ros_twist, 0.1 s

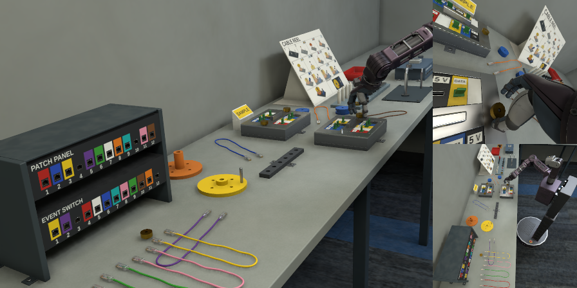R 555 -62 58, 0 0 -100, 99 -17 0, 49, tips 9 6 104, 20 67 105, 5 68 105, -9 34 55, -18 33 50. Base. Camera -706 1067 529, 86 -40 -32, -45 -89 -8

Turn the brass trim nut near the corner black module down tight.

twist: {linear: {x: 0.049, y: 0.033, z: -0.003}, angular: {x: 0.00, y: 0.00, z: 0.00}}
gripper: {position: 0.049}
thumb: {thumb_x: 0.009, thumb_y: 0.022, thumb_z: 0.000}
index: {index_x: 0.000, index_y: 0.000, index_z: 0.000}
middle: {middle_x: 0.000, middle_y: 0.000, middle_z: 0.000}
ring: {ring_x: 0.000, ring_y: 0.000, ring_z: 0.000}
little: {little_x: 0.000, little_y: 0.000, little_z: 0.000}
cmd_vel: {linear: {x: 0.000, y: 0.000}, angular: {z: 0.00}}
